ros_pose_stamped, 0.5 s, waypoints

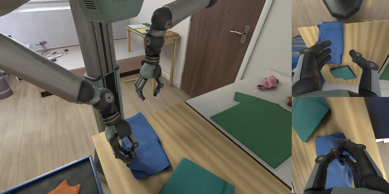R 390 -364 76, 50 -7 -87, -62 -73 -29, 0, tips 0 -3 145, 23 0 145, 0 14 149, -23 -3 145. L 311 -119 182, -1 -14 -99, 61 79 -12, 47, tips 0 33 145, 23 -32 147, 0 -32 147, -23 -32 147. Base. Camera 624 -618 594, -44 67 -59, 84 55 0
right_pose: {position: {x: 0.3895, y: -0.3637, z: 0.0765}, orientation: {x: -0.894, y: 0.364, z: -0.252, w: 0.062}}
right_gripper: {position: 0.0000}
right_thumb: {thumb_x: 0.0000, thumb_y: -0.0028, thumb_z: 0.1451}
right_index: {index_x: 0.0230, index_y: -0.0002, index_z: 0.1449}
right_middle: {middle_x: 0.0000, middle_y: 0.0135, middle_z: 0.1487}
right_ring: {ring_x: -0.0230, ring_y: -0.0035, ring_z: 0.1445}
left_pose: {position: {x: 0.3113, y: -0.1186, z: 0.1816}, orientation: {x: 0.320, y: 0.945, z: -0.069, w: 0.015}}
left_gripper: {position: 0.0475}
left_thumb: {thumb_x: 0.0000, thumb_y: 0.0333, thumb_z: 0.1450}
left_index: {index_x: 0.0230, index_y: -0.0318, index_z: 0.1467}
left_middle: {middle_x: 0.0000, middle_y: -0.0319, middle_z: 0.1471}
left_ring: {ring_x: -0.0230, ring_y: -0.0318, ring_z: 0.1468}
base: {forward: 0.0000, left: 0.0000, turn_left: 0.000}

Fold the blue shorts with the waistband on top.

right_pose: {position: {x: 0.3930, y: -0.3673, z: 0.0751}, orientation: {x: -0.851, y: 0.347, z: -0.393, w: 0.014}}
right_thumb: {thumb_x: 0.0000, thumb_y: 0.0073, thumb_z: 0.1401}
right_index: {index_x: 0.0230, index_y: 0.0001, index_z: 0.1453}
right_middle: {middle_x: 0.0000, middle_y: 0.0023, middle_z: 0.1449}
right_ring: {ring_x: -0.0230, ring_y: -0.0036, ring_z: 0.1448}
left_pose: {position: {x: 0.3113, y: -0.1185, z: 0.1816}, orientation: {x: 0.320, y: 0.945, z: -0.069, w: 0.016}}
left_gripper: {position: 0.0477}
left_thumb: {thumb_x: 0.0000, thumb_y: 0.0334, thumb_z: 0.1449}
left_index: {index_x: 0.0230, index_y: -0.0319, index_z: 0.1467}
left_middle: {middle_x: 0.0000, middle_y: -0.0320, middle_z: 0.1470}
left_ring: {ring_x: -0.0230, ring_y: -0.0319, ring_z: 0.1467}
base: {forward: -0.0001, left: 0.0001, turn_left: 0.000}
